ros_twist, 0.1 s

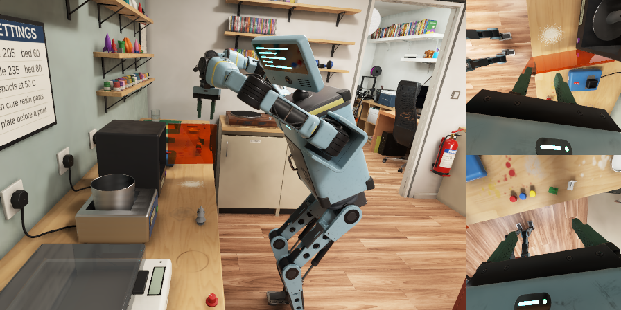R 500 -457 328, 0 0 -100, 0 -100 0, 110. L 523 -14 292, 3 9 -100, 96 -28 0, 46. Camera 539 1219 543, -11 -94 -33, -99 10 7

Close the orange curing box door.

right_twist: {linear: {x: 0.000, y: 0.000, z: 0.000}, angular: {x: 0.00, y: 0.00, z: 0.00}}
right_gripper: {position: 0.110}
left_twist: {linear: {x: -0.079, y: -0.096, z: -0.046}, angular: {x: -0.27, y: 0.13, z: 0.65}}
left_gripper: {position: 0.046}
